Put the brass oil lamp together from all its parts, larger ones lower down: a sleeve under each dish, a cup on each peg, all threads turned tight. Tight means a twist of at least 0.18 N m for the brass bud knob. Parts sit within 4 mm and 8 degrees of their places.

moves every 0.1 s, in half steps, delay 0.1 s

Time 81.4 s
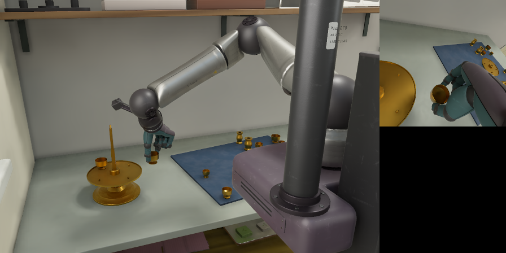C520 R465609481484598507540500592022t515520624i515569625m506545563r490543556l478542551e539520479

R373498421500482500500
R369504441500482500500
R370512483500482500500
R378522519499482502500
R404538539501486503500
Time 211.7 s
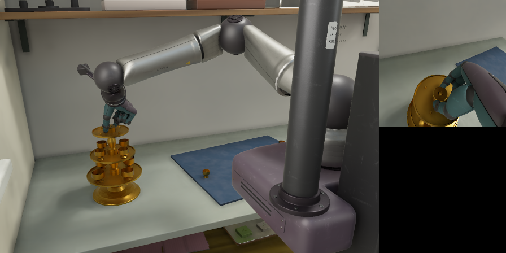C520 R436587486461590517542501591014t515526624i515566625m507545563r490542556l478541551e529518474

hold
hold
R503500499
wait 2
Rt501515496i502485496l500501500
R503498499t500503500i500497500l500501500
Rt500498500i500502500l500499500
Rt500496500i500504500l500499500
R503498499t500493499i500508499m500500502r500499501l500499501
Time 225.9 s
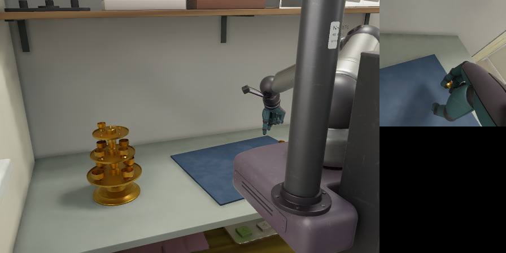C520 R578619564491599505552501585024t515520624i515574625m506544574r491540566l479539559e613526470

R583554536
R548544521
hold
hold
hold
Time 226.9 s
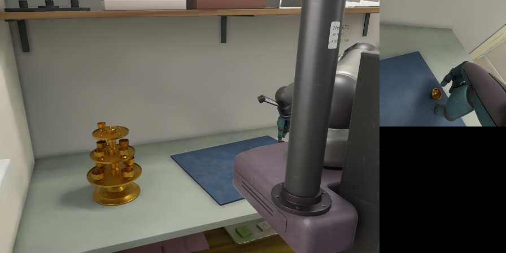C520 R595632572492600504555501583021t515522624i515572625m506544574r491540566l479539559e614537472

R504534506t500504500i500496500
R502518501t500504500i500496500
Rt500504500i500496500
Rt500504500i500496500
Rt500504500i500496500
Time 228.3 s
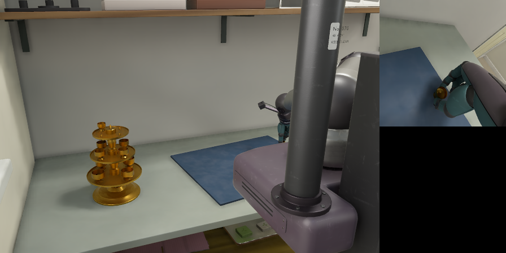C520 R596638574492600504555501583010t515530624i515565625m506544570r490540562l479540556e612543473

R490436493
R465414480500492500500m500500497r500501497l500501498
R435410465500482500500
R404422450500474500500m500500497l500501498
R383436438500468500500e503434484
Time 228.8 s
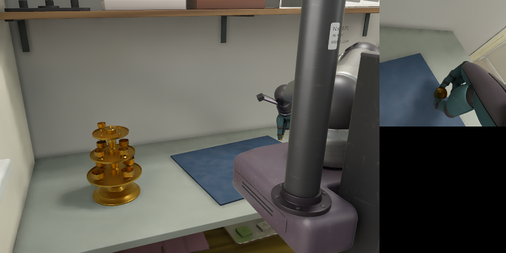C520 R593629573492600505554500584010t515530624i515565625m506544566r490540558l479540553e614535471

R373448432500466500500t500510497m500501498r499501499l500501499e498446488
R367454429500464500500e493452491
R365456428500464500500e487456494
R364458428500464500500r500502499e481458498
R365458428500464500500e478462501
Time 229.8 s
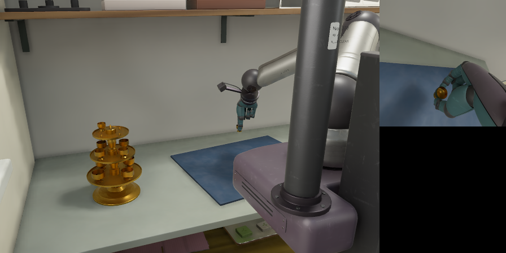C520 R543609547492600501510500600010t515530624i515565625m506545563r490543556l478542551e609516469

R365458428499464502500e454478515
R367458429499464502500e452480516
R367456429500464500500e447482516
R367458429500464500500e442484518
R365456428500464500500e437486519
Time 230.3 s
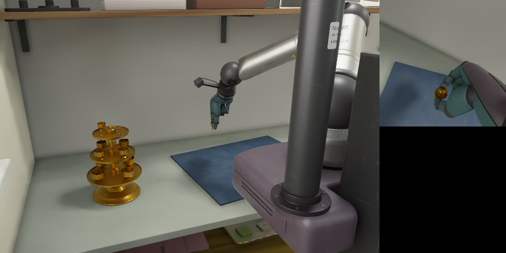C520 R517601533491600499487500599010t515530624i515565625m506545563r490543556l478542551e600511472

R365458428500464500500e435488520
R365458428500464500500e430492520
R367458429500464500500e427494518
R365456428499464502500e425496518
R367456429499464502500e421500516
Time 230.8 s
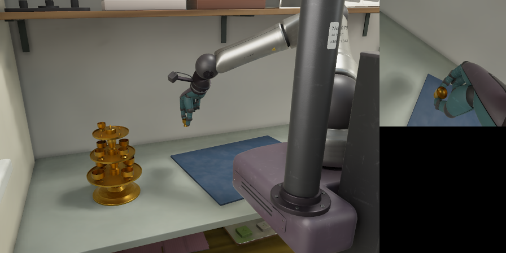C520 R491593520492600497464500593010t515530624i515565625m506545563r490543556l478542551e587509475

R367456429499464502500e417504516
R367458429500466500500e413506515
R367458429500466500500e409510513
R367458429500466500500
R371462431499466502500
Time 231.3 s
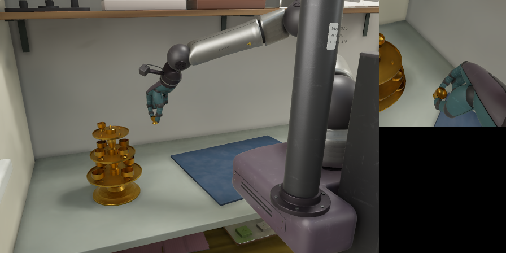C520 R465585507493600495443500582010t515530624i515565625m506545563r490543556l478542551e572509478

R378468434499466502500
R403490447499474502500
R430510461500480500500
R462516477
R483512488
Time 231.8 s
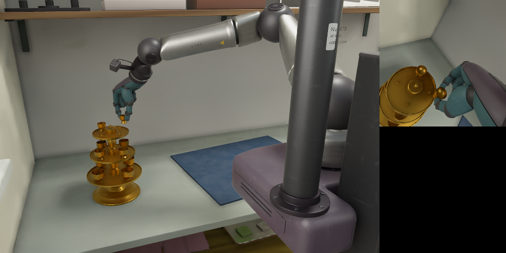C520 R443581496494600493428501569010t515530624i515565625m506545563r490543556l478542551e555512479

hold
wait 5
R505498498
hold
hold
hold
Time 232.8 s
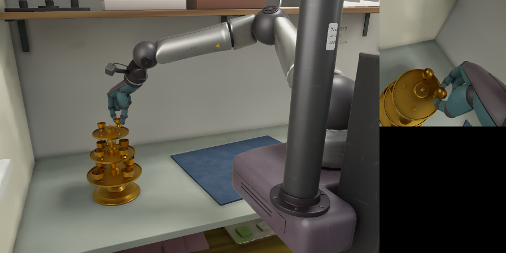C520 R441583494495600493426501567010t515530624i515565625m506545563r490543556l478542551e553513480

hold
R504506500
R504514502
R504518502
R503518499
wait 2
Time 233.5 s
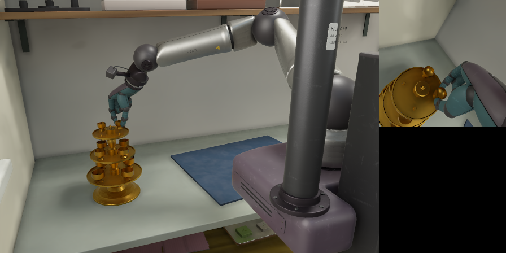C520 R441586495495600493426501567010t515530624i515565625m506545563r490543556l478542551e553514480

hold
Rt501507498i501492498
R503500499t500502499i500497499
R503498499t500499500i500501500
Rt500497500i500504500
R503496499t500495500i500505500
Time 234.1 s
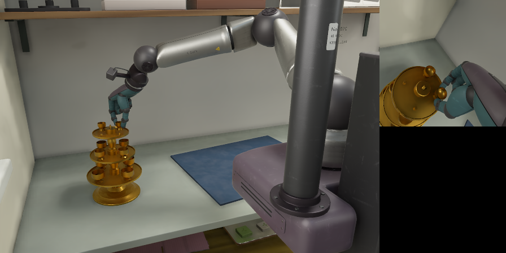C520 R441586494494600493426500567012t514529624i515566625m506545563r490543556l478542551e553514480

R503490499t500493500i500506500m500499505r500498504l501498502
R504470500i500503500m500499506r500499504l501497503
R509450500m500500507r500498507l501498506
R526450500502506501500m500500506l500499505
R552464501499512502500t501498500i500502500m500500502r500500504e544474495
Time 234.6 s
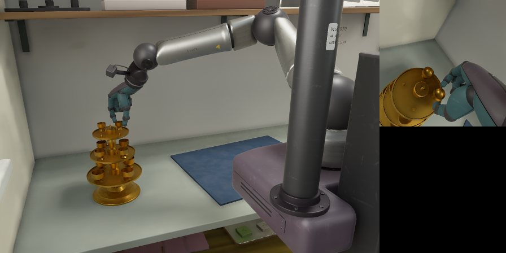C520 R441583495495600493426500567021t514522624i515572625m506544568r490541560l479539554e554513480

R585494504499520502500m500500502r500500502l500500502e568474495
R615518506499528502500m500500502r500500502l500500502e586474492
R634534508499532502500e595472487
R643542507499536502500m500500502r500500502e599472482
R646544509497536501500e598478479
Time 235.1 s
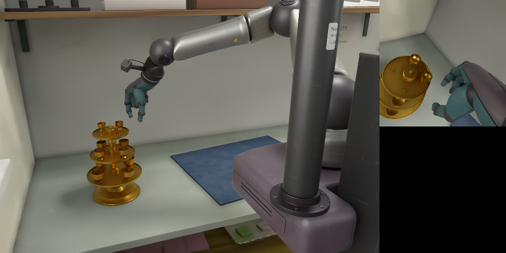C520 R456582496493600494436500577024t515520624i515574625m506544573r490541565l478539559e566507478

R646546509497536501500m500500501e597482477
R646548509497536501500e595488476
R647546507499536502500e593492473
R647546507499536502500e592496470
R647546507499536502500e595500467
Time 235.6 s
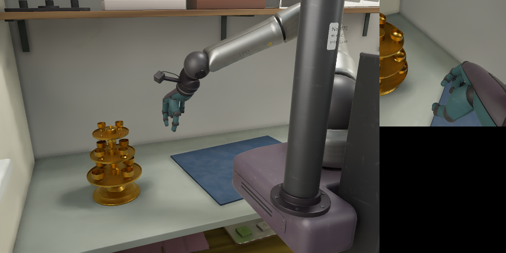C520 R484591498490599495456500590024t515520624i515574625m506544574r490541566l478539559e585504473

R646546509499536502500e594506464
R646546509498536504500e593510462
R646546509499536502500e592514459
R647548507499536502500e592516455
R645548506499536502500e589522451
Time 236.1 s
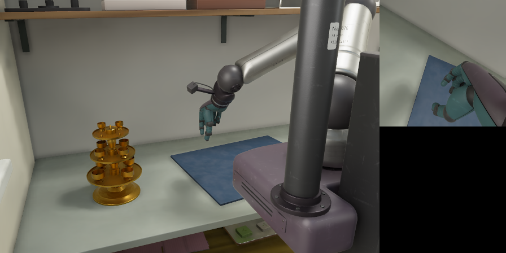C520 R509599500487599497476500597024t515520624i515574625m506544574r490541566l478539559e603505467

R645548506499536502500e588524449
R645546508499536502500e586526443
R645546508499536502500e583528440
R645546508501538503500e580530437
R645546508501538503500e576530435
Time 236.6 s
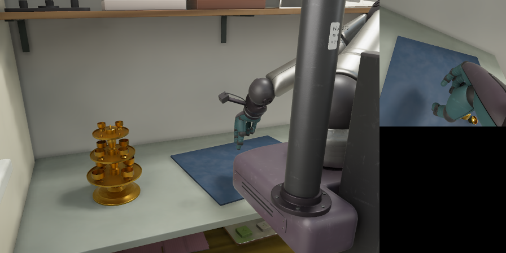C520 R539609502485599500502500600024t515520624i515574625m506544574r490541566l478539559e621509456

R645546506501538503500e571532433
R645546508502536501500e567532431
R643548508502536501500e560534432
R637552507502534501500e557538435
R614558504499528502500e546548450
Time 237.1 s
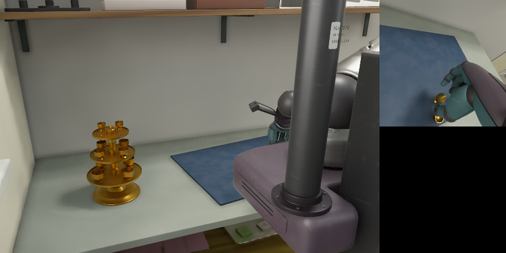C520 R567618505484599505527500596024t515520624i515574625m506544574r490541566l478539559e635515443

R586560503500522500500
R550548500
hold
hold
hold
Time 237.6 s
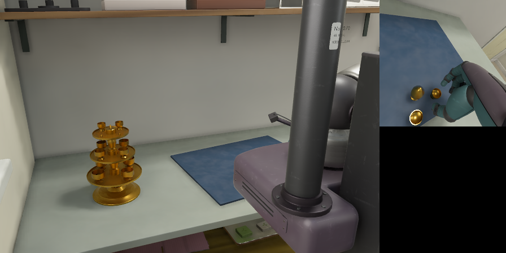C520 R583627506484598507540500592024t515520624i515574625m506544574r490541566l478539559e641523437

hold
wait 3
R496500498
hold
R496500498
hold
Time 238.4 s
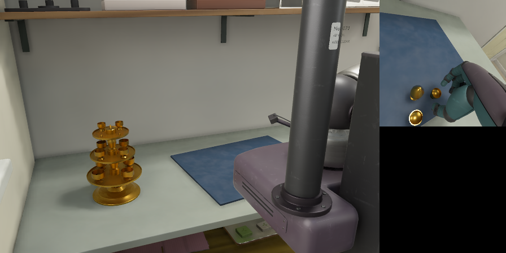C520 R583628506484599507540500592024t515520624i515574625m506544574r490541566l478539559e641524437

hold
R501518507
R504538515t500504500i500496500
R506552516
R505550513e506552511
R504536506t500503500i500496500e507538505
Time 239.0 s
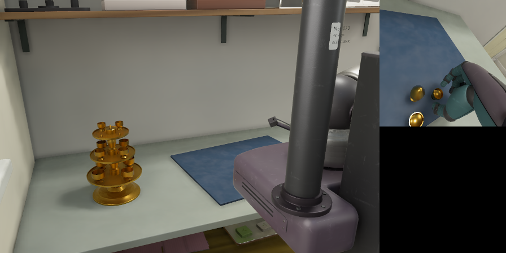C520 R584632507484599507540500592022t515522624i515573625m506543574r490541566l478539559e641528439

hold
Rt500502500i500496500
Rt500503500i500496500
Ri500496500
Rt500503500i500496500
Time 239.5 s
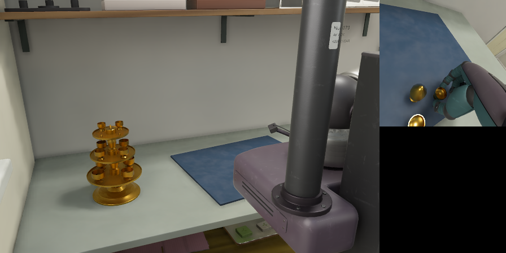C520 R584637508484599507540500592015t515526624i515567625m506544574r490541566l478539559e642532440

Rt500503500i500496500
Rt500501500i500498500
Rt500505499i501495498m500500499r500500498l501500499
Rt500509498i501491497m500500497r500500497l501500497
Rt500510497i501490497
Rt501511497m500500497r500500497
R498494499m500500497r500500497l501501498
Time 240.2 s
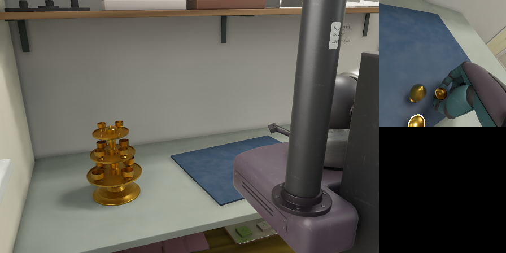C520 R584637508484599507540500592011t515528624i515564625m506544572r490541564l479539557e642532440

R496466498m500500497l501501498
R494432498i501490497m500500497r500500497l500501498
R485396495500494500500e483398479
R471372492500488500500m500500497r500500497l500500498e471374472
R455360489500480500500e460360467
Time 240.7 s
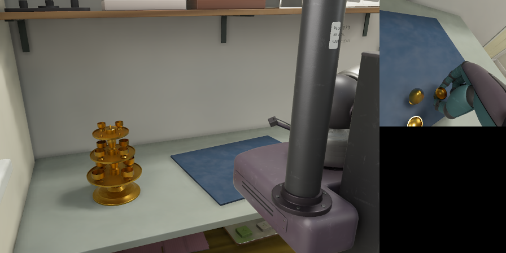C520 R584632509484599507540500592010t515529624i515564625m506544568r490541560l479540554e641525439

R443358486500476500500m500500497r500501497l500501498e443352465
R433358484500472500500e431350459
R427360483499472502500e419352452
R418366482499470502500m500501498r499501499l500501499e409360448
R409374483499468502500e402372449
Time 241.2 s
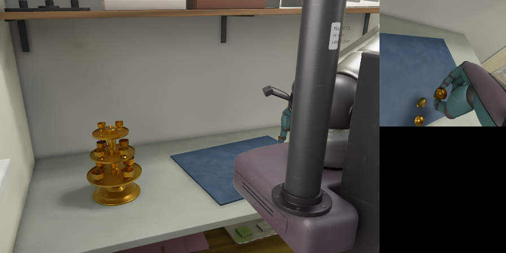C520 R574603506484599505526500597010t515528624i515564625m506544564r491541557l479541552e630497432

R396388479500468500500e405394457
R381402477500466500500
R368424473500466500500
R358446471499466502500
R351466470499468502500e455488544
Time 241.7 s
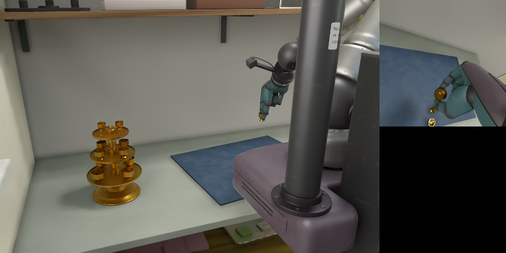C520 R554582503483599501505500600011t515528624i515564625m506545563r490542556l478542551e613477425

R349482471499470502500e457502564
R347492471500470500500e453510578
R345496470500470500500e445514585
R346498468500470500500e440518587
R346498468501472503500e433522589
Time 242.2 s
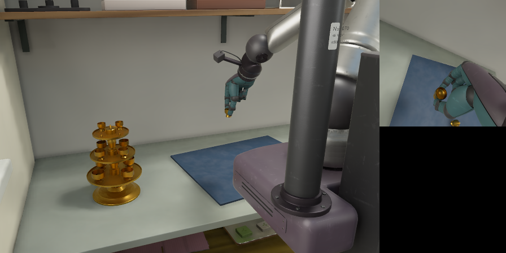C520 R525578497484599497484500599011t515528624i515564625m506545563r490542556l478542551e603476436

R348500469501472503500e427526588
R348498469501472503500e421530586
R346498468500472500500e414532583
R346498468500470500500e407536579
R346498468500470500500e403540573
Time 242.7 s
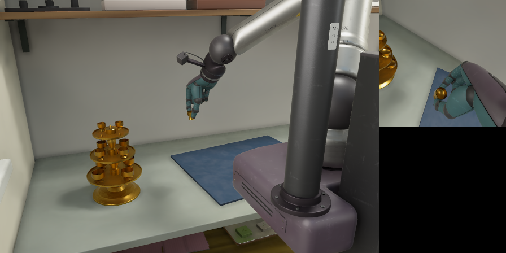C520 R498578492484598494467500595011t515528624i515564625m506545563r490542556l478542551e590481453

R347500466500470500500e399544567
R349500467500472500500e395548561
R349498467502472501500
R348498469502472501500
R348498469501472503500
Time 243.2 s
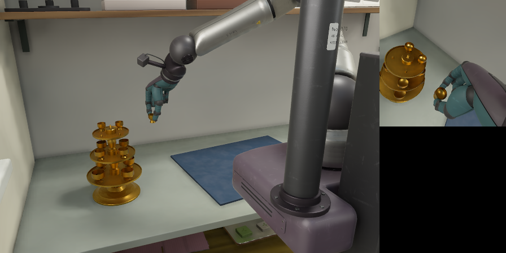C520 R466578486486599491448501585011t515528624i515564625m506545563r490542556l478542551e570489466

R348500469499472502500
R354506469499472502500
R378520475500476500500
R408532480502482501500
R446530488
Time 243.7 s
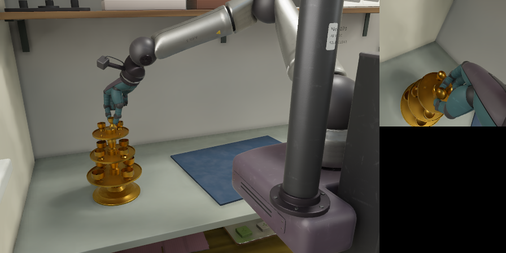C520 R437579480488598488433501574011t515528624i515564625m506545563r490542556l478542551e548500472

hold
hold
hold
hold
hold
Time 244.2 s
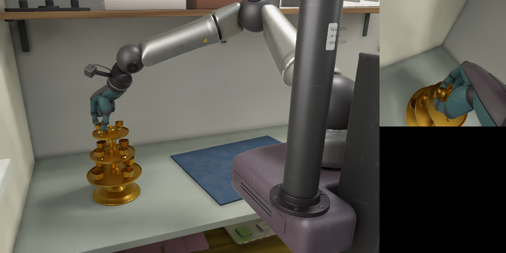C520 R430583479488599488430500571011t515528624i515564625m506545563r490542556l478542551e542504473

hold
R505498498
R507496499
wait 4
R503506497
R504514495
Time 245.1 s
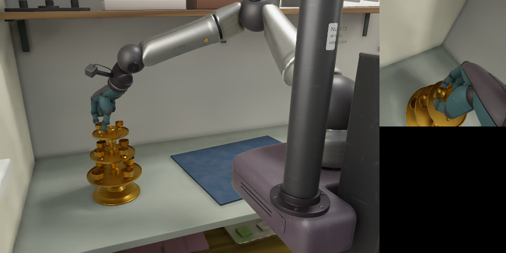C520 R430583479488599488430500571011t515528624i515564625m506545563r490542556l478542551e542504473

R504520495
R503520497
hold
hold
hold
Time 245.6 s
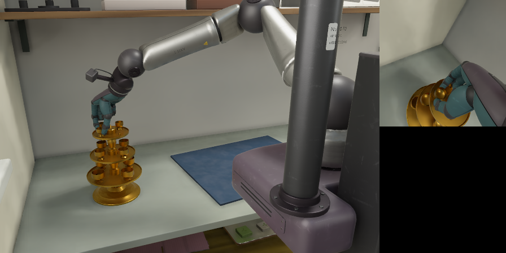C520 R430586479488599488430500571011t515528624i515564625m506545563r490542556l478542551e542505473

hold
Rt501507498i501493498r500501500
Rt500503500i500497500
R503496499t500499500i500501500r500499500
Rt500497500i500503500r500499500
Rt500495500i500505500
R504490500i500504500
R505470498i500504500m500499503r500499502l500499502
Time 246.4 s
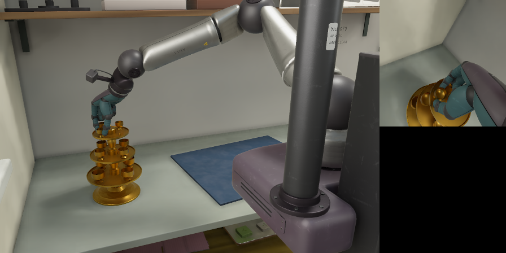C520 R430586479488599488430500571015t515525624i515567625m506545563r490542556l478542551e542505473

R509448500t500498500i500503500m500499506r500499503l500499503
R528446501497506501500r500499507l501498506
R551456507497516503500t500497500i500503500m500500506l500499504
R587482510496528505500m500500506l500500503e568458490
R617502516495538507500r500500502l500500502
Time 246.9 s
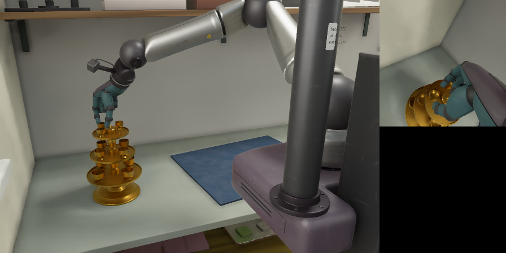C520 R433579479487598488432500573021t515522624i515572625m506544569r490540562l478540556e546501472

R641520517494544508500m500500503r500500502
R650530517494546508500r500500502
R652538516494544508500r500500502l501500501e593460477
R651542513496544509500e590472478
R651546513496544509500e589482482
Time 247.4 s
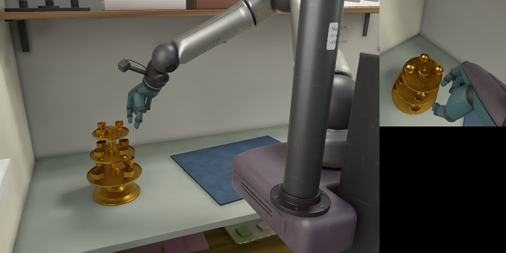C520 R457582483479597489454500589024t515520624i515574625m506544574r490540565l478540558e562492468

R650550511496544509500l500499501e585492485
R650550511496544509500e585500489
R649552508498544510500e586510494
R649552508498546510500e587520496
R647554507500546511500e589528497
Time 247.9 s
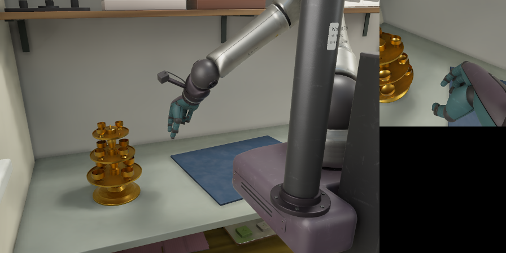C520 R483590485471595494478500598024t515520624i515574625m506544574r490540566l479539560e579490465

R646554509500546511500e591536496
R646554509500546511500e596542494
R646552509500546511500e598548490
R647552507502546510500e600552487
R645552506502546510500e602556481
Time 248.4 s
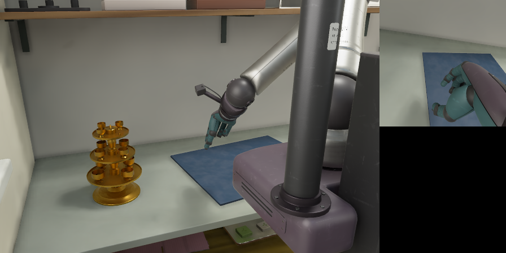C520 R510601488464593503509500600024t515520624i515574625m506544574r490540566l479539560e597497464

R645554506502546510500e602560472
R643554507502546510500e603562464
R645554508505546509500e600562456
R643552508505546509500e597562446
R644554506506546507500e593560442
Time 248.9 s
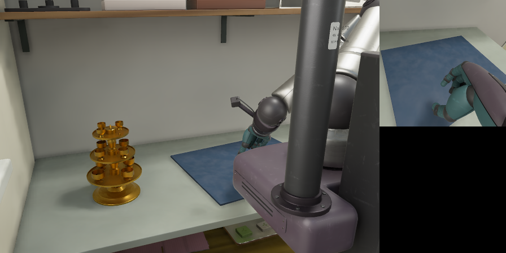C520 R538611491460590516538501592024t515520624i515574625m506544574r490540566l479539560e617508459

R639556506506544507500e585562439
R628560506506542507500e577564442
R601560504505532504500
R569558502503522503500
R538542499502512501500
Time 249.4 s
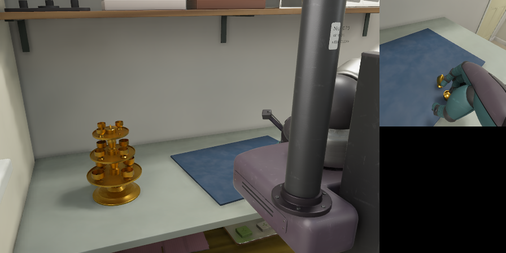C520 R567623493463587532565500576024t515520624i515574625m506544574r490540566l479539560e634520448

R518526499
hold
hold
hold
hold
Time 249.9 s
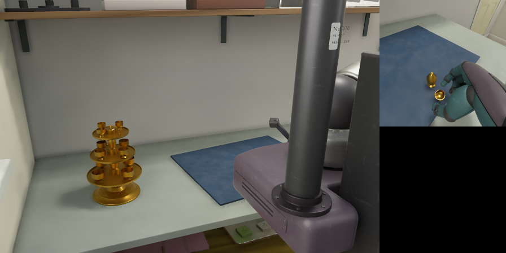C520 R572628493464587534569500573024t515520624i515574625m506544574r490540566l479539560e636525447

hold
hold
R496498498
hold
hold
R496500498
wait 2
